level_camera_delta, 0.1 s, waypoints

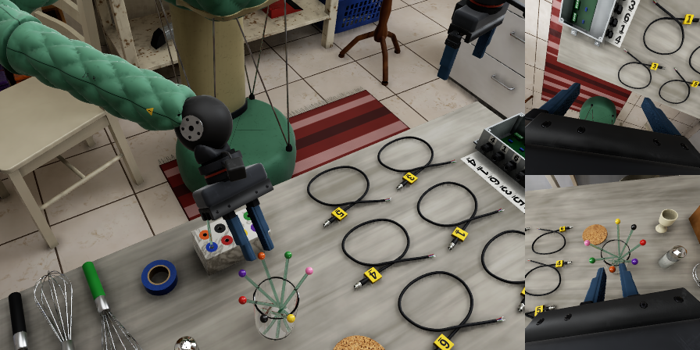R -8 601 395, 39 69 -61, -79 -8 -61, 24. L 404 525 790, 0 100 0, -78 0 -63, 110. Camera 739, 0 74 67, 100 0 0

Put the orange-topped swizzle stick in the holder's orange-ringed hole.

R505508493500500499476 L500499501500500500500
